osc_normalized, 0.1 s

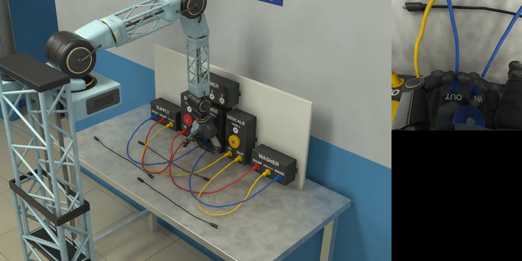R 692 -45 70, 23 2 -97, -8 100 0, 1, tips 0 -15 158, 30 117 163, 0 10 161, -30 119 162. Camera -898 -1565 1382, 62 62 -48, 71 -71 0

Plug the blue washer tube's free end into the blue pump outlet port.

[0.024, 0.001, 0.005, 0.009, -0.036, 0.004, 0.99, 0.000, 0.000, 0.000, 0.000, 0.000, 0.000, 0.000, 0.000, 0.000, 0.000, 0.000, 0.000]
